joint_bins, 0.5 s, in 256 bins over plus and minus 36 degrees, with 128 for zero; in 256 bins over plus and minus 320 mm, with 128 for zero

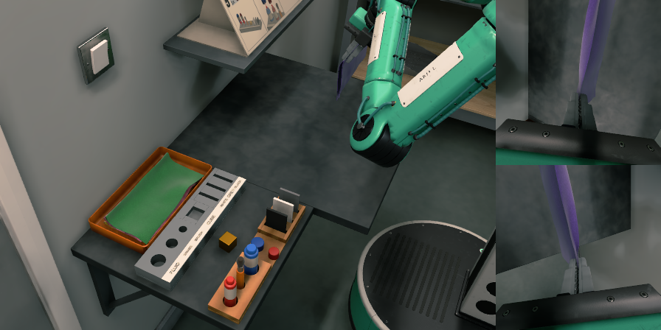R joints 15 33 -42 129 16 -99 -39, 460 -171 209, 42 -1 -91, 91 1 42, 3. L joints 30 18 -63 121 13 -106 -23, 456 20 218, 43 -1 -90, -90 0 -43, 2. Torso joints 845. Base. Camera 146 1187 947, 33 -64 -69, -88 -47 2

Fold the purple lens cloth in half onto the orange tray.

128 131 127 147 117 121 134 1 132 128 123 145 116 117 131 2 128 128 128 128
